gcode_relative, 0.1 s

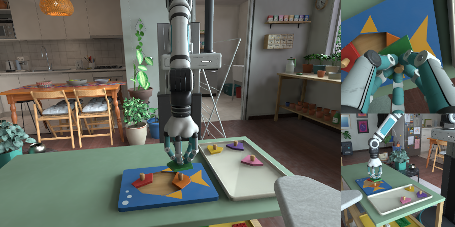R 697 -40 87, 0 0 -100, 94 35 0, 10, tips 0 -13 146, 13 -5 146, 8 11 145, -8 10 146, -12 -4 146. Base. Camera 1299 -79 416, -96 1 -28, 2 100 -3

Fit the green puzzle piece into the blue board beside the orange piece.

G91 G1 X-3.4 Y-11.8 Z-3.5 A0.1 B-0.1 C-6.2 S0.0
